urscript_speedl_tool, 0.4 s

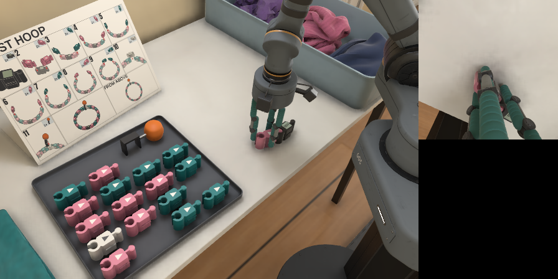R 171 736 710, 0 100 0, -54 0 84, 42. Base. Camera 766, 2 73 68, 100 -3 0

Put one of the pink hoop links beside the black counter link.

speedl(in_tool([0.000, 0.000, 0.000, 0.00, 0.00, 0.00]), a=5)
rq_move(141)
set_base([0.000, 0.000, 0.000])
